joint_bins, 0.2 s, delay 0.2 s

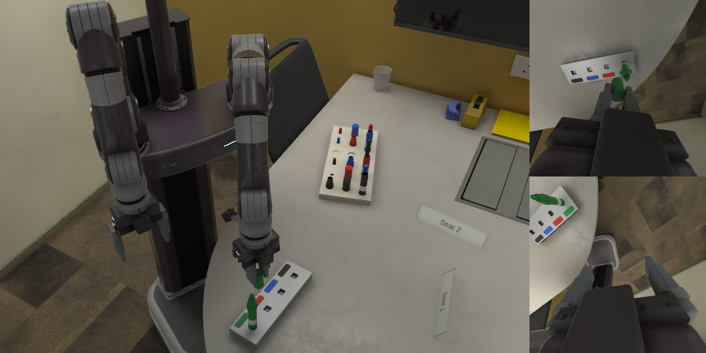R joints 15 4 27 118 0 30 -15, 342 -264 318, 0 0 -100, 0 -100 0, 94. L joints -30 48 21 65 0 46 31, 491 -60 227, 0 1 -100, 2 -100 -1, 24. Torso joints 809. Base. Camera 1148 -443 1184, -64 40 -65, 54 84 -1

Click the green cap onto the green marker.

128 128 128 128 128 128 128 255 127 130 128 127 128 128 127 0 128 128 128 128
